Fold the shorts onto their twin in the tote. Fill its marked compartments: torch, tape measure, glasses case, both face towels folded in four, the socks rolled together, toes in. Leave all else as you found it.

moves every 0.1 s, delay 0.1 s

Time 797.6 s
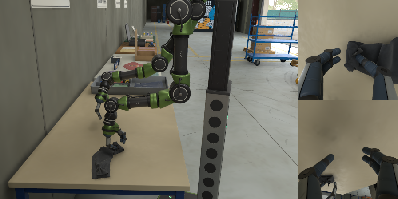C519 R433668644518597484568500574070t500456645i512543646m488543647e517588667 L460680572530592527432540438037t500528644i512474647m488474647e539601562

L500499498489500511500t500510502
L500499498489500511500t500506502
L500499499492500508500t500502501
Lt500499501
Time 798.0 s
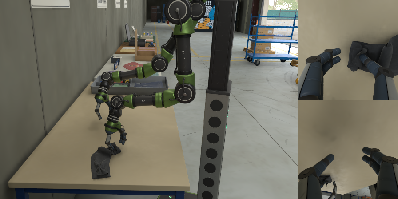C519 R433668644518597484568500574070t500456645i512543646m488543647e517588667 L459680571517597515428523434046t500537647i512474647m488474647e545601560

Lt500496500
L501499500t500495500
Lt500494499
Lt500494499
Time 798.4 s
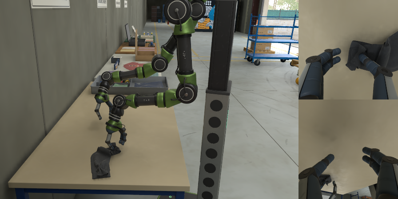C519 R433668644518597484568500574070t500456645i512543646m488543647e517588667 L459680571513599511427517434043t500534647i512474647m488474647e547600559

Lt500495499
Lt500496499
Lt500497499
hold
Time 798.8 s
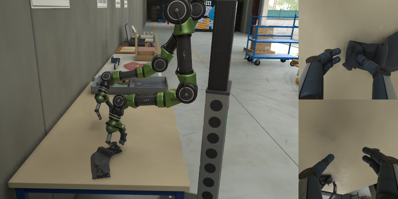C519 R433668644518597484568500574070t500456645i512543646m488543647e517588667 L459680571513599511427517434036t500527646i512474647m488474647e547600559

hold
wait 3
Rt500493500i500508500m500507500 L501498500499500501500t500502500i500499500m500499500
Rt500484500i500516500m500516500 L500497500497500503500
Rt500481500i500519500m500519500 L500495501495500505500t500503500
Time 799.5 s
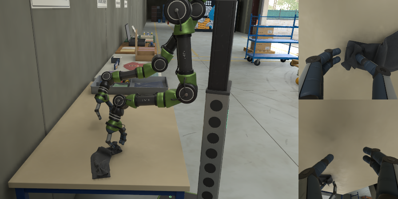C519 R433668644518597484568500574077t500452645i512547647m488546647e517588667 L459679571512599511427517434036t500527645i512474647m488474647e547600559

Rt500487500 L500493501493500507500
L502494503491500509500t500501500
L504496504489500511500
L506499507488500512500
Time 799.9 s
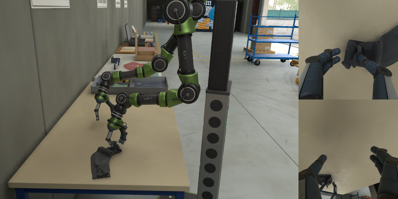C519 R433668644518597484568500574109t500436645i512563647m488563647e517588667 L459678571504600503426505433039t500529645i512473647m488473647e549600558

L507501508488500512500
L507506508490500510500
L505509506492500509500
L503512504495500506500
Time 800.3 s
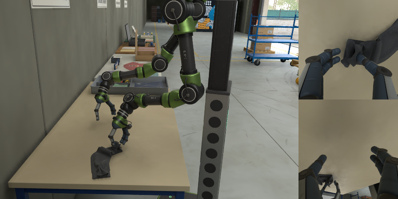C519 R433668644518597484568500574110t500436645i512563647m488563647e517588667 L460679573491599491427487433039t500529645i512473647m488473647e552599553

L502511502497500504500
L502510501
L502508501
hold
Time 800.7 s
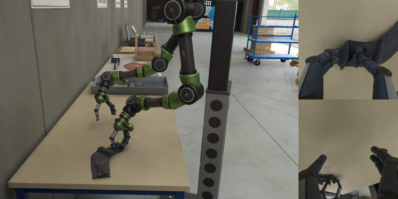C519 R433668644518597484568500574110t500436645i512563647m488563647e517588667 L461682574486598487427481434039t500529645i512473647m488473647e550599552

hold
Lt500499500
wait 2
L502500501t500505501i500494500m500493500
L503500502t500506501m500492500
L505500504t500507500m500492500
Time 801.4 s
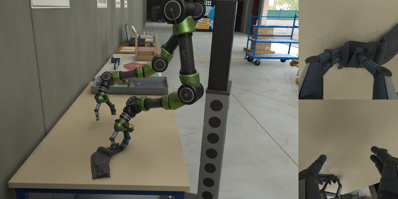C519 R433668644518597484568500574110t500436645i512563647m488563647e517588667 L461683574486598487427481434041t500530645i512472647m488472647e550599552

L506500505m500494500
L508501507501500499500
L509501508
L511501509501500498500
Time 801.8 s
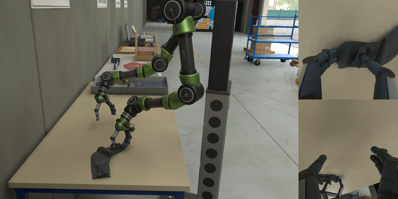C519 R433668644518597484568500574110t500436645i512563647m488563647e517588667 L462683576486598488427481434053t500537646i512467647m488466646e550599551

L511501510501500498500t500499500
L511501510502500498500t500498500m500498501
L511501510502500498500t500497500
L511501510502500498500t500497500m500499501
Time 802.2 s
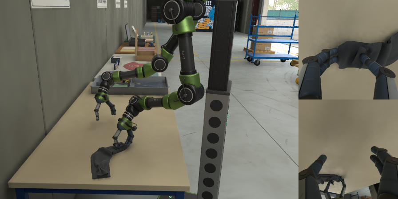C519 R433668644518597484568500574110t500436645i512563647m488563647e517588667 L465683578488599489427484433054t500537645i512467647m488465646e550599549

L511501510502500498500t500497500
L511501510502500498500
L512501510502500498500t500498500m500499500
L512501509502500498500t500498500m500500501
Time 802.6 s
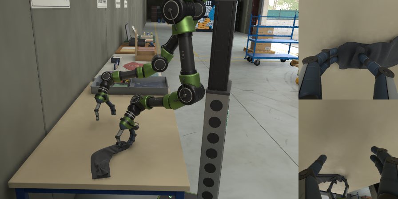C519 R433668644518597484568500574110t500436645i512563647m488563647e517588667 L469683582490599491427487433051t500535646i512467647m488466647e550599548

L511501509502501498500
L510501509502500498500
L509502508502500498500m500500499
L507502507502500498500
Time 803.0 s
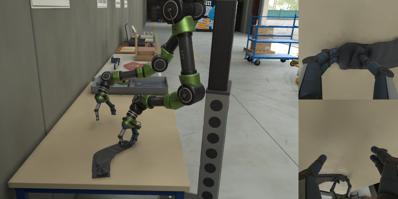C519 R433668644518597484568500574110t500436645i512563647m488563647e517588667 L472683584492599493426490433050t500534646i512467647m488467647e550598547

L505501505
L504501503
hold
Lm500501500
